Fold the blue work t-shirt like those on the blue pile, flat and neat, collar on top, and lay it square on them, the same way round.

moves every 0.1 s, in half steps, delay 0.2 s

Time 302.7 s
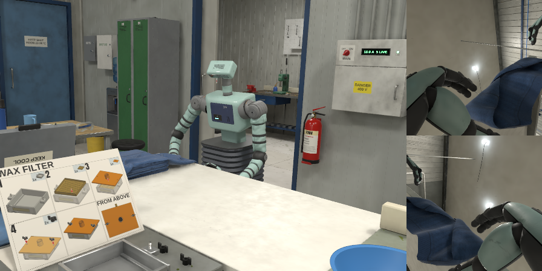C511 R460671851490512401539409485066t513500604i518579606m504579605e456643956 L508670807404513477521591464066t513500604i518421605m503421605e593656860

R503500464488500512500 L466502498486500511500
R501500461488500512500 L460502495486500511500
R500500462489500510500 L463500494489500510500
R499500469490500508500 L469498495491500509500
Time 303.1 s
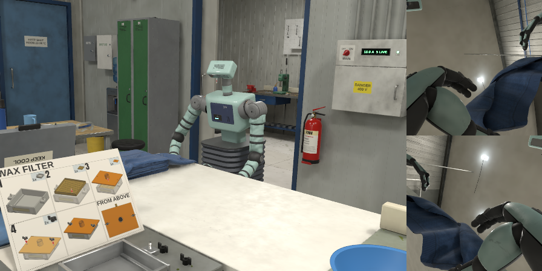C511 R461671845490501401548412494066t513500604i518579606m504579605e458646947 L501671807403502477513587453066t513500604i518421605m503421605e585656855

R499498478493500506500 L478498496493500506500
R501496483496500505500 L484498497495500502500
L491496500497500501500
R501498498
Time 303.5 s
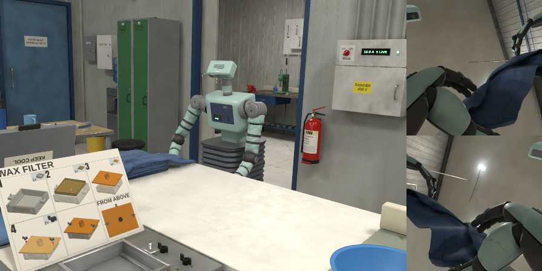C511 R460672837491493401553415501066t513500604i518579606m504579605e459647936 L494671805403493477507584447066t513500604i518421605m503421605e577656850

hold
hold
R501492503 L503494499
R501486503 L503488499
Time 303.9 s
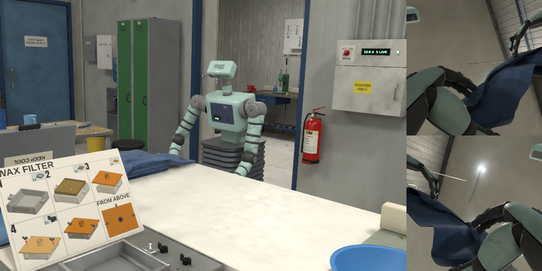C511 R460672836491492401554416502066t513500604i518579606m504579605e459647934 L493671805403493477507584446066t513500604i518421605m503421605e576656849

R501482503500502500500 L504482502
R501478503502502501500 L503478503
R504476506 L505476504
R507474510503500497500 L506476505503500499500
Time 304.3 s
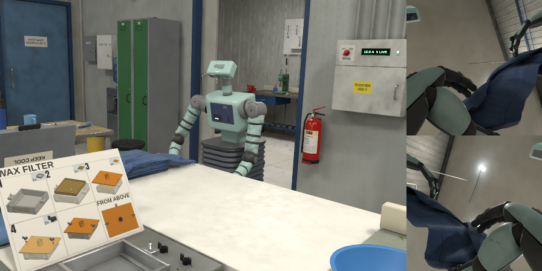C511 R460669836490493401554416501066t513500604i518579606m504579605e459647936 L493668805403493477507584446066t513500604i518421605m503421605e577656850

R511474514507500494500 L509478509507502494500e522502515
R514476517507500494500 L512480512508502493500e527502519
R515478520508500493500 L515480511508500493500e523502522
R514478517508500493500 L513482510510500493500e520500523
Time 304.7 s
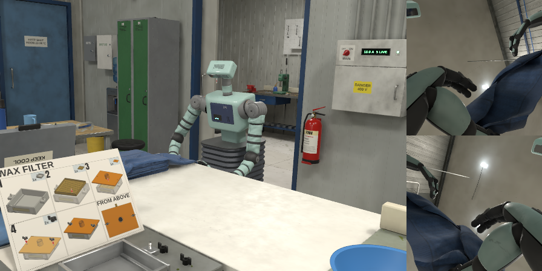C511 R462664839489497401552415497066t513500604i518579606m504579605e457646943 L494664807403497478509585449066t513500604i518421605m503421605e580656853

R509480513508500493500 L511482509509500495500e518500519
R508482510508500493500 L509482509507498494500
R507480510508500493500 L508480506508500493500
R506480507508500493500 L508480506508500493500
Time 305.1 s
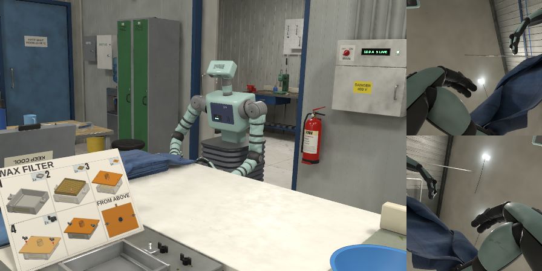C511 R464661842489504401547412491066t513500604i518579606m504579605e457645951 L497661809403503477514588454066t513500604i518421605m503421605e585656858

R506482507508500493500 L508482506508500493500
R506482507508500493500 L506484505510500493500
R505482504508500493500 L505484504510500493500
R503482503508500493500e489490510 L505482503508500493500
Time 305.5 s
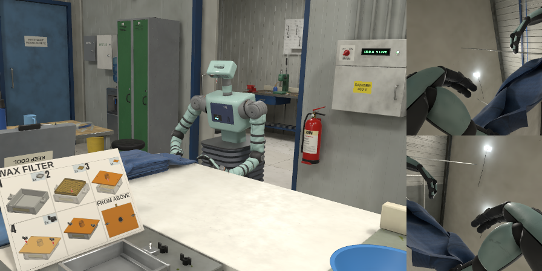C511 R465657844489511401542410485066t513500604i518579606m504579605e457643956 L498658810403511477520590460066t513500604i518421605m503421605e589656862

R503482503508500493500e491490511 L505482503507500494500
R503482503508500493500 L503482503509500495500
R503482503508500493500 L504482502510500493500
R503482503508500493500 L504482502508500493500
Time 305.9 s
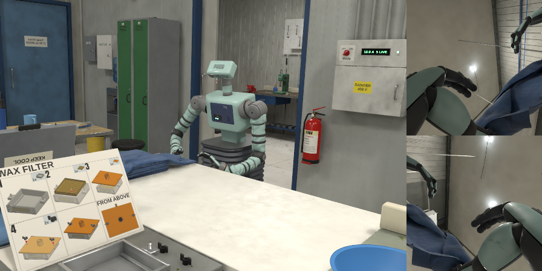C511 R466654844490519402536409478066t513500604i518579606m504579605e455641960 L499654810404518479525591467066t513500604i518421605m503421605e593656864

R503484503508500493500 L504484502508500493500e519498491
R502486501507500494500 L502486501507500494500e524498487
R502486501507500494500 L502486501506500496500e523498484
R502488501504500495500 L502488501504500495500e518496484
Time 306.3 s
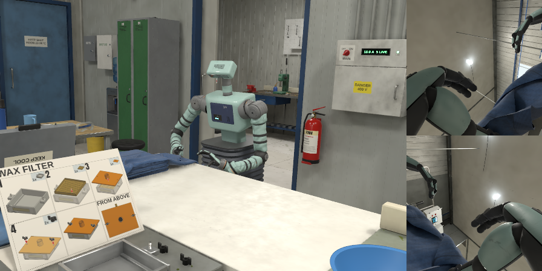C511 R466651845491525404531409473066t513500604i518579606m504579605e455640962 L499652811405525480530591472066t513500604i518421605m503421605e596655864

R502490501502500496500 L502490501503500497500e516496485
R502492501502500496500 L502492501503500497500e513498486
Le509500491
hold
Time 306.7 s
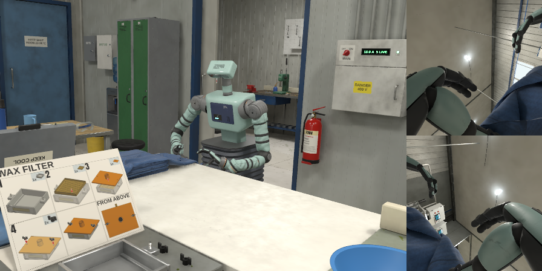C511 R466650845492529404528409470066t513500604i518579606m504579605e455639963 L499650811406528481532591475066t513500604i518421605m503421605e601655860

hold
hold
hold
hold
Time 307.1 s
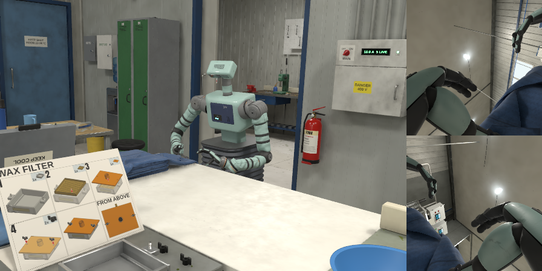C511 R466650845493529405528409470066t513500604i518579606m504579605e455639963 L499650811406529481533591476066t513500604i518421605m503421605e602655859

hold
hold
hold
hold
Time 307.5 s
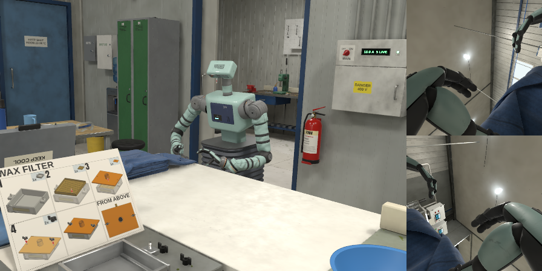C511 R466650845493529405528409470066t513500604i518579606m504579605e455639963 L499650811406529481533591476066t513500604i518421605m503421605e602655859

hold
hold
hold
hold
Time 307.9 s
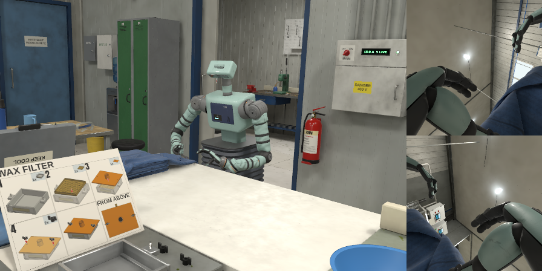C511 R466650845493529405528409470066t513500604i518579606m504579605e455639963 L499650811406529481533591476066t513500604i518421605m503421605e602655859

hold
hold
hold
hold
